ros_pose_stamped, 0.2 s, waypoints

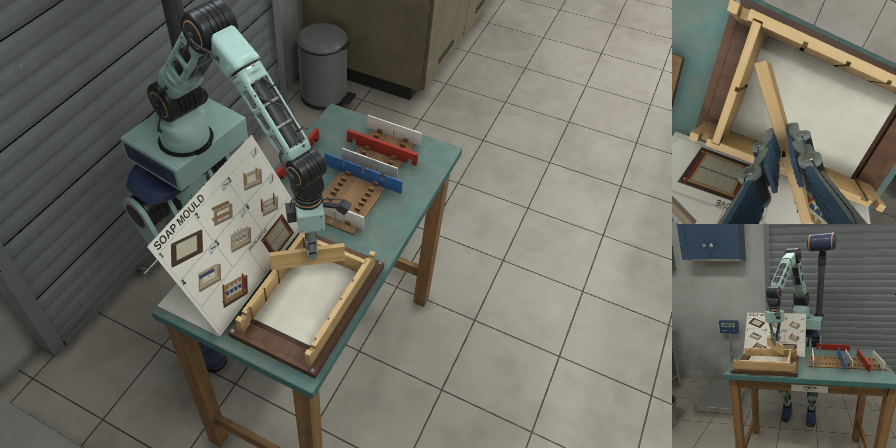R 516 -68 146, -1 2 -100, 73 -69 -2, 11. Base. Camera 1171 -824 1395, -40 52 -76, 80 60 -1
pose: {position: {x: 0.5162, y: -0.0685, z: 0.1464}, orientation: {x: -0.918, y: -0.396, z: 0.000, w: 0.008}}
gripper: {position: 0.0109}
base: {forward: 0.0000, left: 0.0000, turn_left: 0.000}

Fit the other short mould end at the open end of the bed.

pose: {position: {x: 0.5324, y: -0.1239, z: 0.1453}, orientation: {x: -0.965, y: -0.261, z: -0.002, w: 0.004}}
gripper: {position: 0.0000}
base: {forward: 0.0000, left: 0.0002, turn_left: 0.000}
